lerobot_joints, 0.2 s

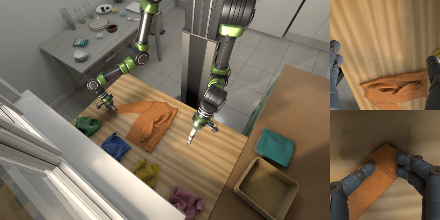R joints 22 17 71 38 -100 75, 535 -331 817, 0 0 -100, -6 -100 0, 32, tips 0 -25 145, 12 24 146, -12 24 146. L joints 16 0 132 16 -94 154, 460 306 1041, 3 8 -100, 96 -27 0, 126, tips 0 76 145, 12 -74 147, -12 -74 146. Torso joints 698. Base. Camera 820 407 1833, -40 -35 -85, -57 82 -7
{"right_j1.pos": 21.9, "right_j2.pos": 16.7, "right_j3.pos": 71.2, "right_j4.pos": 38.2, "right_j5.pos": -99.9, "right_j6.pos": 74.5, "right_grip.pos": 25, "right_thumb_x.pos": 0.0, "right_thumb_y.pos": -24.9, "right_thumb_z.pos": 144.6, "right_index_x.pos": 11.5, "right_index_y.pos": 24.5, "right_index_z.pos": 145.7, "right_middle_x.pos": -11.5, "right_middle_y.pos": 24.1, "right_middle_z.pos": 146.1, "left_j1.pos": 15.7, "left_j2.pos": -0.5, "left_j3.pos": 132.2, "left_j4.pos": 16.2, "left_j5.pos": -93.8, "left_j6.pos": 153.6, "left_grip.pos": 100, "left_thumb_x.pos": 0.0, "left_thumb_y.pos": 75.5, "left_thumb_z.pos": 145.4, "left_index_x.pos": 11.5, "left_index_y.pos": -74.2, "left_index_z.pos": 146.5, "left_middle_x.pos": -11.5, "left_middle_y.pos": -74.2, "left_middle_z.pos": 146.4, "t1.pos": 697.9, "forward.pos": 0.0, "left.pos": 0.0, "turn_left.pos": 0.0}

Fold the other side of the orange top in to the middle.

{"right_j1.pos": 21.5, "right_j2.pos": 16.4, "right_j3.pos": 71.3, "right_j4.pos": 38.2, "right_j5.pos": -99.5, "right_j6.pos": 74.7, "right_grip.pos": 2, "right_thumb_x.pos": 0.0, "right_thumb_y.pos": -6.5, "right_thumb_z.pos": 138.1, "right_index_x.pos": 11.5, "right_index_y.pos": 9.2, "right_index_z.pos": 141.6, "right_middle_x.pos": -11.5, "right_middle_y.pos": 8.9, "right_middle_z.pos": 141.5, "left_j1.pos": 15.7, "left_j2.pos": -0.5, "left_j3.pos": 132.3, "left_j4.pos": 16.2, "left_j5.pos": -93.9, "left_j6.pos": 153.6, "left_grip.pos": 100, "left_thumb_x.pos": 0.0, "left_thumb_y.pos": 75.5, "left_thumb_z.pos": 145.4, "left_index_x.pos": 11.5, "left_index_y.pos": -74.1, "left_index_z.pos": 146.6, "left_middle_x.pos": -11.5, "left_middle_y.pos": -74.1, "left_middle_z.pos": 146.5, "t1.pos": 697.7, "forward.pos": 0.1, "left.pos": 0.0, "turn_left.pos": 0.0}
